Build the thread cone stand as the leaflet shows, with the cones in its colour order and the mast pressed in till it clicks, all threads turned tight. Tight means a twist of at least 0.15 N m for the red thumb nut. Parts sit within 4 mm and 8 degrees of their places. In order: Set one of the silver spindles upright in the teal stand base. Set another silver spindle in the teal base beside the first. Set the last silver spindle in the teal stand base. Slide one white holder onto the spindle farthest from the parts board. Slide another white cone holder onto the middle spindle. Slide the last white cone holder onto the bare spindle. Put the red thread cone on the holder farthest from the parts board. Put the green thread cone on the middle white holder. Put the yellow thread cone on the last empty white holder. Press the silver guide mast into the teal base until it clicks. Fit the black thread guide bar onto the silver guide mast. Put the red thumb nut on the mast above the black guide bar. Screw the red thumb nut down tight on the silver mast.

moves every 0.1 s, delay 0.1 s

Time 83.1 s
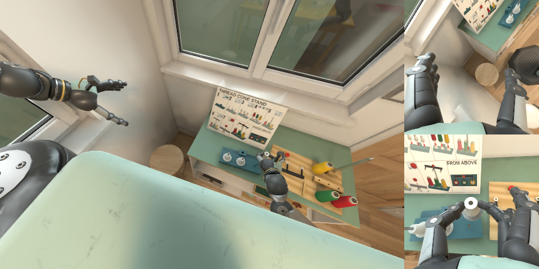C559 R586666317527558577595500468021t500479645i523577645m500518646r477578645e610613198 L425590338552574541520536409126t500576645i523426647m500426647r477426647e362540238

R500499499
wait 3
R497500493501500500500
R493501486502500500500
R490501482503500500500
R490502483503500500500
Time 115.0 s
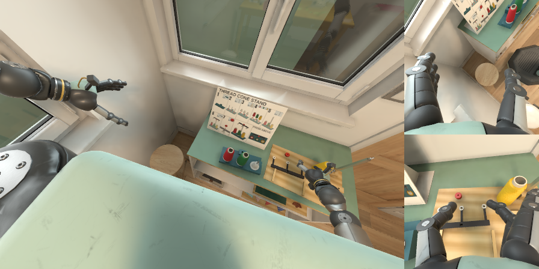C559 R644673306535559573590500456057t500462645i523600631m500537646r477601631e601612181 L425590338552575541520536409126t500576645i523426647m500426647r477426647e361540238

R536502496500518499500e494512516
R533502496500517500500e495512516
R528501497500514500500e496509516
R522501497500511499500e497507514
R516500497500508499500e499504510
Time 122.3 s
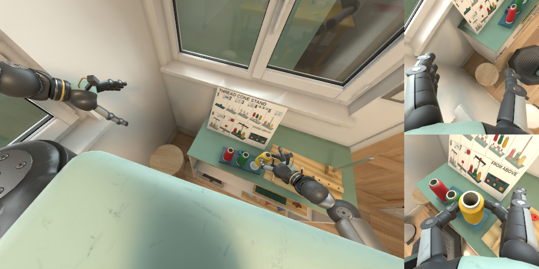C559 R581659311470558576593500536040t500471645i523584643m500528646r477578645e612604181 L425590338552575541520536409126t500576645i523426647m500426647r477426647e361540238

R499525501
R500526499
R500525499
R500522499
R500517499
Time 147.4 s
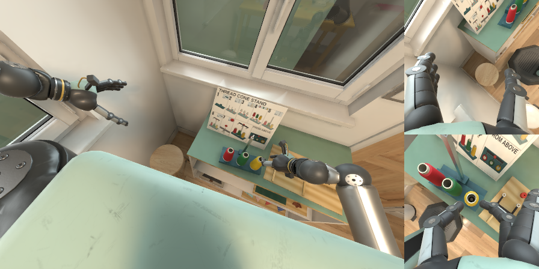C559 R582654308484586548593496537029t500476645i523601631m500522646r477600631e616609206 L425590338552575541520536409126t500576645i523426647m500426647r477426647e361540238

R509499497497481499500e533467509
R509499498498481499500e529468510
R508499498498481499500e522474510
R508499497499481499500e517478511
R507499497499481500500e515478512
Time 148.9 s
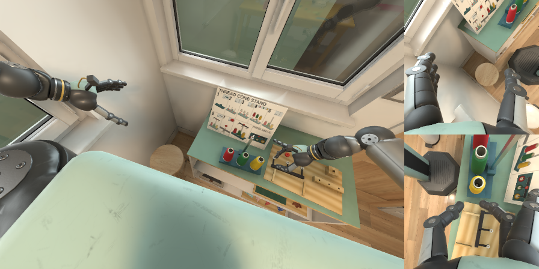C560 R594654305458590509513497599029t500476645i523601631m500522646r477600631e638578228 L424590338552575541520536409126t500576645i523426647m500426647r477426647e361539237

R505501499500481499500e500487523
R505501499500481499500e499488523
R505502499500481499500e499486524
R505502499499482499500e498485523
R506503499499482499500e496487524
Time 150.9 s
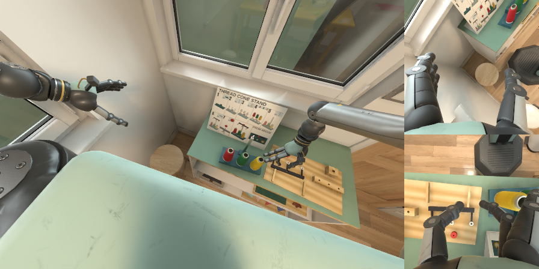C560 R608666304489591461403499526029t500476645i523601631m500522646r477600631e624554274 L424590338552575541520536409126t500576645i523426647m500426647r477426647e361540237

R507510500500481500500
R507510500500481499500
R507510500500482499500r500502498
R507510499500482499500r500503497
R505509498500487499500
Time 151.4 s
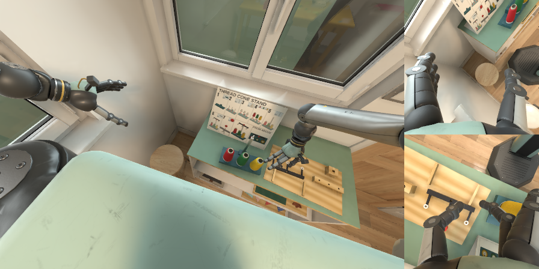C560 R612671305503592460400499490029t500476645i523601631m500522646r477606626e619555280 L424590338552574541520536409126t500576645i523426647m500426647r477426647e362540237

R502506497500494498500r500499501
Rr500497503
Rr500496505
Rr500495505
R503506498500495497500r500493506
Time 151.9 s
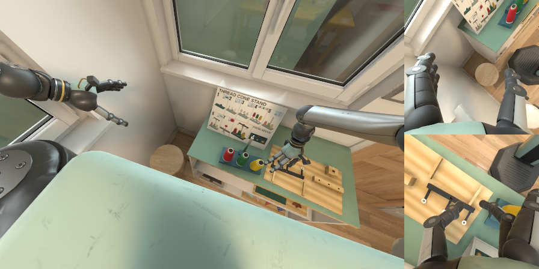C560 R613672305505592461402497481029t500476645i523601631m500522646r477609622e618555281 L424590338552574541520536409126t500576645i523426647m500426647r477426647e362540237

R505511499500487497500
R507514499500482496500r500488511
R509517497500481495500r500486512e491509506
R510520497501481494500r500485513e494515503
R511522494501480492500r500484515e494518503
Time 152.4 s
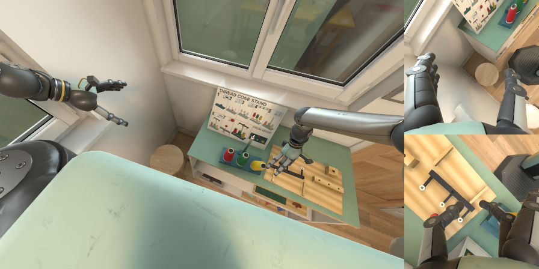C560 R617676308511593464412493454029t500476645i523601631m500522646r477610622e617557282 L425590338553574541520536409126t500576645i523426647m500426647r477426647e362540237

R511523492501479491500r500484513e495518500
R507513499502479494500r500500501e497512500
R507511499501480496500r500505496e501512495
R507511500501481498500r500506495e504514492
R509512499501481499500e505513491
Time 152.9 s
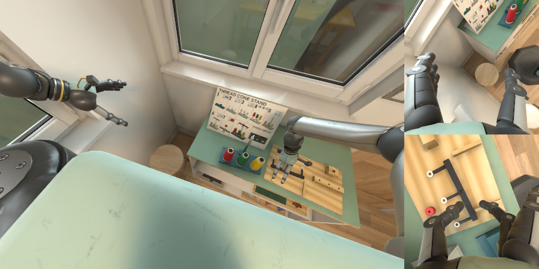C560 R622685306531591473435500424029t500476645i523601631m500522646r477600632e617565279 L424590338552574541520536409126t500576645i523426647m500426647r477426647e362540237

R509512500501482499500e505511491
R507510500501485500500r500502498e504508493
R506508499500487500500e504507493
R505505500500490500500r500505496e504506493
R503504499501494500500e503505495
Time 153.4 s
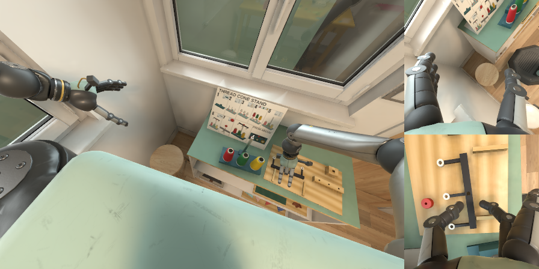C560 R625690307537591482457500410029t500476645i523601631m500522646r477597634e619569276 L424590338552575541520536409126t500576645i523426647m500426647r477426647e361540237

R502502498501497500500e502503497
Re500501500
hold
R500499500
hold
hold
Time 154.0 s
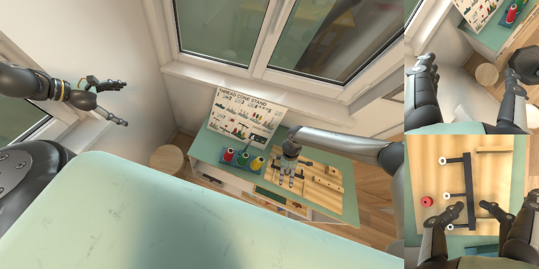C560 R626691307537591484461500408029t500476645i523601631m500522646r477602630e620570274 L424590338552575541520536409126t500576645i523426647m500426647r477426647e362540237

R502507500
R504514501500500499500
R504518500
R502518500
R501514499
R501510498
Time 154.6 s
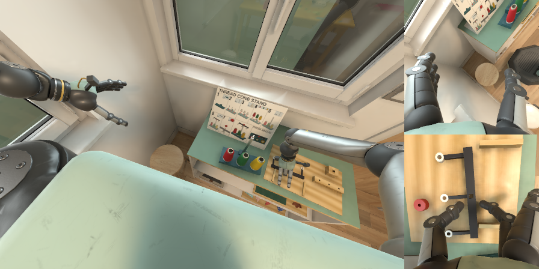C560 R627698308538591484461501408029t500476645i523601631m500522646r477602630e616575276 L424590338552575541520536409126t500576645i523426647m500426647r477426647e362540237

R500504499
hold
hold
Rt500499501
Rt500500501i500501499m500499501
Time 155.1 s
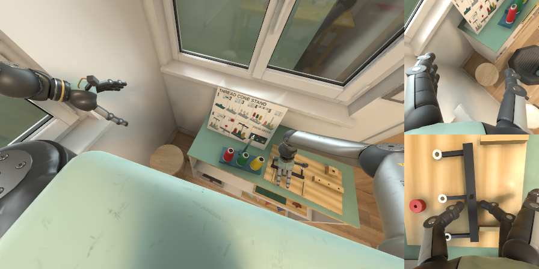C560 R628700308539591485461501408028t500477644i523601631m500523646r477602630e616577276 L425590338553574541520536409126t500576645i523426647m500426647r477426647e362540237

R500501499t500504501m500496501
R500499498
R500499498t500505500i500502498m500495500
Rt500506500m500494500
R500499499t500506500m500494500
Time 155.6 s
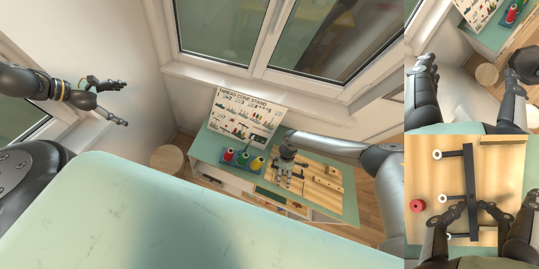C560 R627700307538591484461501408021t500480645i523600631m500519647r477602630e616577276 L424590338552575541520536409126t500576645i523426647m500426647r477426647e361540237

Rt500506500m500494500
Rt500501499m500498499
Rt500506497i500501499m500490496r500500499
Rt500511495i500498501m500483492r500497503
Rt500515494i500495504m500478490r500494505
Rt500514494i500494505r500493506
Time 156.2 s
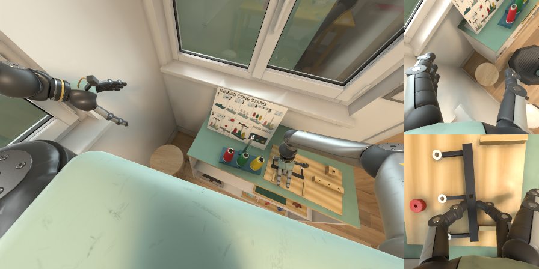C560 R627700307538591484461501408013t500484645i523597634m500515646r477599633e616576276 L424590338552575541520536409126t500576645i523426647m500426647r477426647e362540237

Ri500495504r500493505
Ri500497502r500494504
Ri500497502r500496503
hold
Ri500498501r500501499
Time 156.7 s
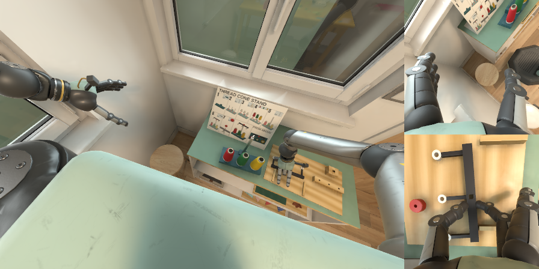C560 R627700307538591484461501408012t500485645i523590639m500515646r477588641e616576276 L424590338552575541520536409126t500576645i523426647m500426647r477426647e362540237

hold
R500498499i500497502
R501489499i500496502r500497502
R500479500500502499500r500495503
R496473501500507499500
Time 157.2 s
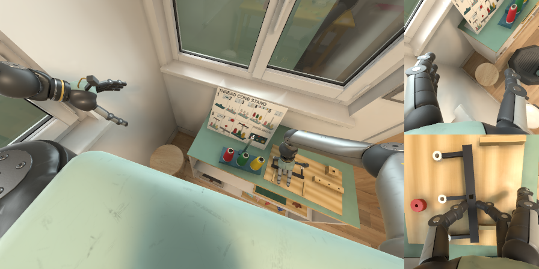C560 R627696307538591484460501408012t500485645i523586642m500515646r477588641e617574275 L424590338552575541520536409126t500576645i523426647m500426647r477426647e361540237

R492470502500512500500i500497501r500498501
R490465504500516500500i500496502r500499500
R488463505499519500500
R487462504499520500500i500496502r500498501e496480511
R487463504500519500500r500497502e496473512
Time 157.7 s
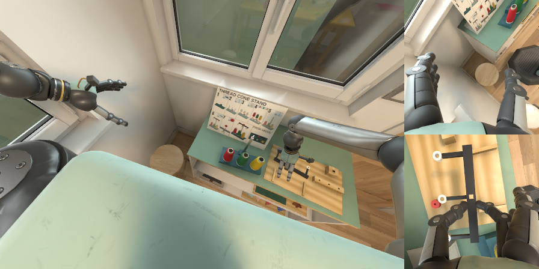C560 R622681309534591476440501420012t500485645i523581644m500515646r477584643e619567277 L424590338552575541520536409126t500576645i523426647m500426647r477426647e361540237

R488464504500519500500e493470515
R488466503499519500500e492472513
R488468504499519500500i500499500r500500499e492476510
R488471504499519500500e491477509
R488475503499519500500e490477510
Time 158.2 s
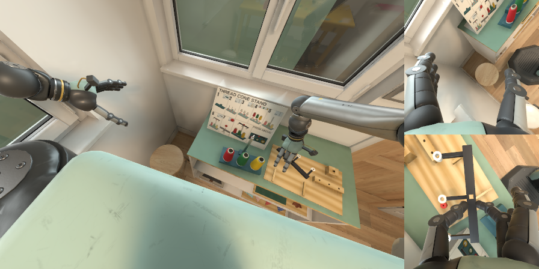C560 R615662312523591465415501447012t500485644i523578645m500515646r477581644e616552282 L424590338552575541520536409126t500576645i523426647m500426647r477426647e362540237

R488477503500519500500r500497501e491478508 Le500501502
R488479503500519500500e492480506
R488482503500519501500e494485504
R488485503500519501500e493489504
R489488503500519500500e496493502
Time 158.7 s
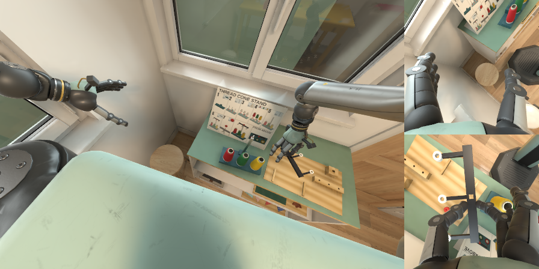C560 R608650314509591459402501481012t500485644i523578645m500515646r477578645e613541285 L424590338552574541520536409126t500576645i523426647m500426647r477426647e362539237

R488488503500519500500
R488489503500519501500e502497498
R489490503500519500500e499494500
R489490503500519500500
R488490503500519500500
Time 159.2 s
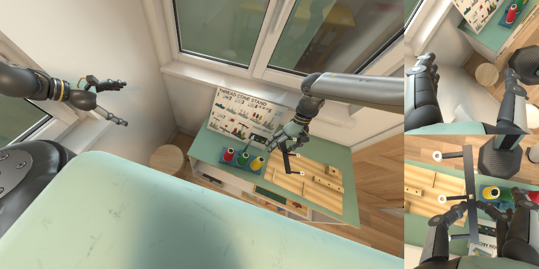C560 R600643317493591459402502521012t500485644i523578645m500515646r477578645e614536284 L424590338552574541520536409126t500576645i523426647m500426647r477426647e362539237

R488490502500519501500
R488490502500519501500e509499492
R489490502500519500500e505493494
R489490503500519500500
R488490502500519500500
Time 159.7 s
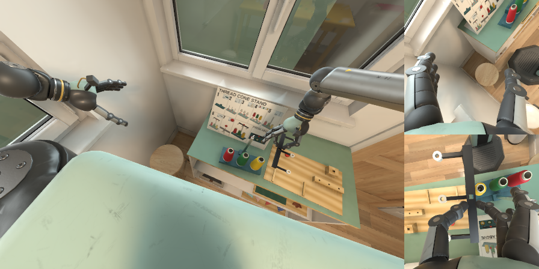C560 R593638319479591464415501552012t500485644i523578645m500515646r477578645e617535281 L424590338552575541520536409126t500576645i523426647m500426647r477426647e361539237

R488491502500519500500
R488492502500519501500
R488493502500518501500
R489494503500519500500
R488495503501519500500
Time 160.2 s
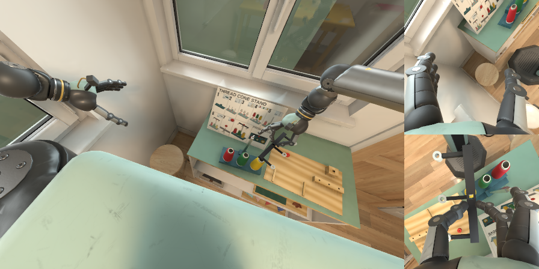C560 R586634321468591474438501579012t500485644i523578645m500515646r477578645e624537274 L424590338552575541520536409126t500576645i523426647m500426647r477426647e362539237

R487496502501519500500
R488497502500519500500
R488499502500519501500e507505489
R487500502500519501500e510509488
R487499502501519500500e509514487
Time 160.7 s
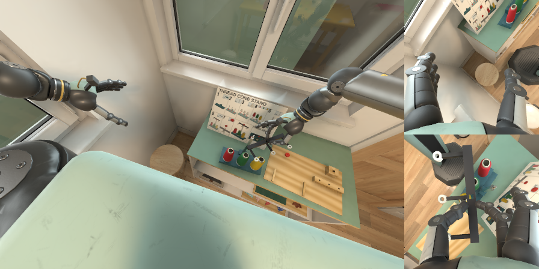C560 R579633324461591487471501596012t500485644i523578645m500515646r477578645e630541267 L424590338552574541520536409126t500576645i523426647m500426647r477426647e362539237

R488500502500519500500e508512490
R488500502500519500500e506507492
R487501502501519500500
R488501502501518501500
R490502501500515501500
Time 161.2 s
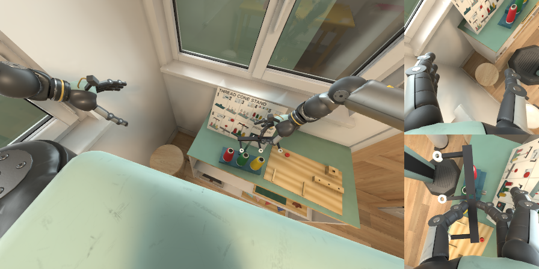C560 R571633326459591502507500600012t500485644i523578645m500515646r477578645e634546261 L424590338552575541520536409126t500576645i523426647m500426647r477426647e361539237

R492501501500512500500
R495501500500509500500
R497500500501505500500
R498500500501502500500
hold
